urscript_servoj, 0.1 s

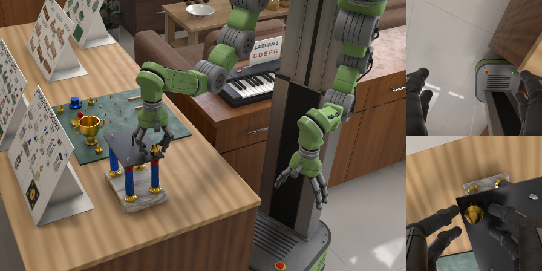R joints -1 21 28 70 106 165 142, 579 -189 971, 1 1 -100, 81 -59 0, 40, tips 18 -28 147, 18 28 147, -18 28 146, -18 -28 146. L joints 10 -32 57 89 117 151 -163, 384 252 908, 0 0 -100, 0 -100 0, 126, tips 18 74 147, 18 -74 147, -18 -74 147, -18 74 147. Torso joints 763. Base. Camera 1532 731 1956, -65 -49 -58, -63 78 4
servoj([-0.0107, 0.3589, 0.4966, 1.2183, 1.8492, 2.8749, 2.4771]) # right
rq_move(174) # right
set_thumb([0.018, -0.028, 0.147]) # right
set_index([0.018, 0.028, 0.147]) # right
set_middle([-0.018, 0.028, 0.146]) # right
set_ring([-0.018, -0.028, 0.146]) # right
servoj([0.1789, -0.5652, 0.9965, 1.5572, 2.0483, 2.6353, -2.8431]) # left
rq_move(0) # left
set_thumb([0.018, 0.074, 0.147]) # left
set_index([0.018, -0.074, 0.147]) # left
set_middle([-0.018, -0.074, 0.147]) # left
set_ring([-0.018, 0.074, 0.147]) # left
set_torso([0.763])
set_base([0.000, 0.000, 0.0000])

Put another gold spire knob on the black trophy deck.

servoj([-0.0085, 0.3282, 0.5865, 1.1615, 1.8384, 2.8863, 2.4645]) # right
set_thumb([0.018, -0.029, 0.147]) # right
set_middle([-0.018, 0.029, 0.146]) # right
set_ring([-0.018, -0.029, 0.147]) # right
set_base([0.000, 0.000, 0.0001])
